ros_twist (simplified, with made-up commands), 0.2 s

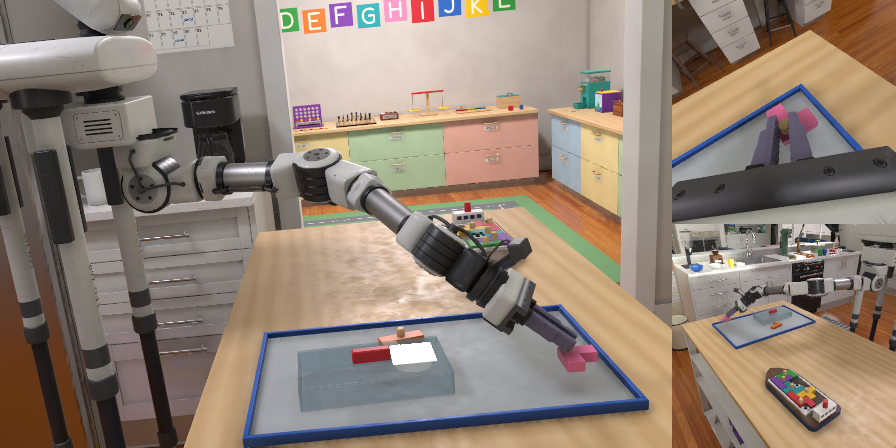R 935 -467 80, 75 -31 -58, -38 -93 1, 12. Base. Camera 639 -1359 525, -2 97 -26, 100 0 -9

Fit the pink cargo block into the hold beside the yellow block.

twist: {linear: {x: -0.001, y: 0.023, z: 0.011}, angular: {x: 0.03, y: 0.02, z: 0.00}}
gripper: {position: 0.000}
cmd_vel: {linear: {x: 0.000, y: 0.000}, angular: {z: 0.00}}
